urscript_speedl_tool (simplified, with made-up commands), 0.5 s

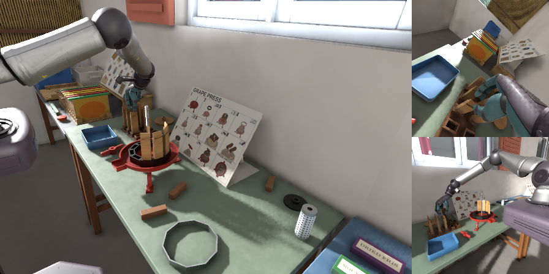R -327 412 1071, -3 100 4, -65 -5 76, 17, tips 14 31 124, 24 63 126, 6 62 125, -10 40 66, -21 39 60. Base. Camera 569, 2 46 89, 100 -5 0

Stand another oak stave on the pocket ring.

speedl(in_tool([-0.001, -0.003, 0.047, 0.01, 0.02, 0.02]), a=5)
rq_move(235)
set_thumb([0.002, 0.010, 0.000])
set_index([-0.002, -0.013, 0.000])
set_middle([0.000, -0.010, 0.001])
set_ring([0.000, 0.000, 0.000])
set_little([0.000, 0.000, 0.000])
set_base([0.000, 0.000, 0.000])
